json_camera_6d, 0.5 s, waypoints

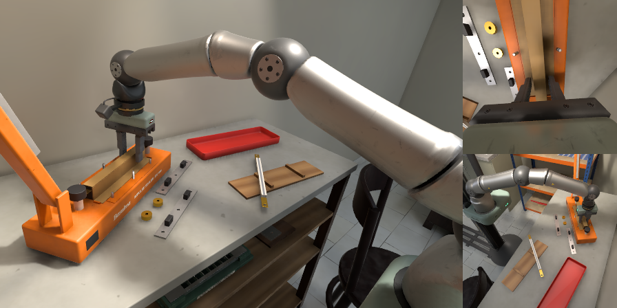R -261 3 756, -13 88 45, -96 -22 16, 35. Base. Camera 465, 13 -88 -45
{"arm": {"position": [-0.261, 0.003, 0.756], "rotation": [-0.240, 0.413, -0.879, -0.962, -0.221, 0.159], "gripper": 0.035}, "base": [0.000, 0.000, 0.000]}

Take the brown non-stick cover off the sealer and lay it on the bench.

{"arm": {"position": [-0.261, 0.002, 0.756], "rotation": [-0.239, 0.412, -0.879, -0.962, -0.221, 0.158], "gripper": 0.019}, "base": [-0.001, 0.000, 0.000]}
